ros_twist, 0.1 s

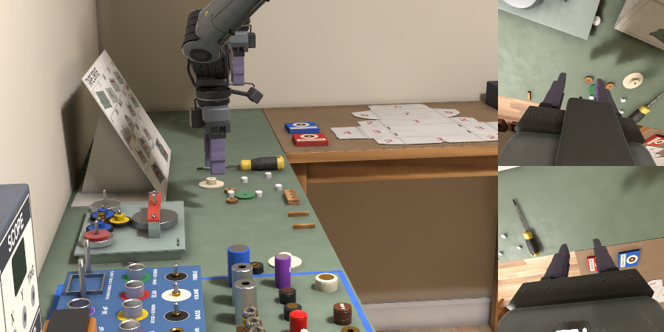R 143 -229 182, 0 0 -100, 1 -100 0, 46. L 220 239 93, 0 1 -100, 13 -99 -1, 56. Base. Camera 268 1793 526, -7 -96 -27, -100 8 -2

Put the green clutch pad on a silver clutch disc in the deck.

right_twist: {linear: {x: 0.000, y: 0.000, z: 0.000}, angular: {x: 0.00, y: 0.00, z: 0.00}}
right_gripper: {position: 0.046}
left_twist: {linear: {x: -0.148, y: -0.162, z: -0.024}, angular: {x: 0.00, y: 0.00, z: -0.28}}
left_gripper: {position: 0.056}
cmd_vel: {linear: {x: 0.000, y: 0.000}, angular: {z: 0.00}}
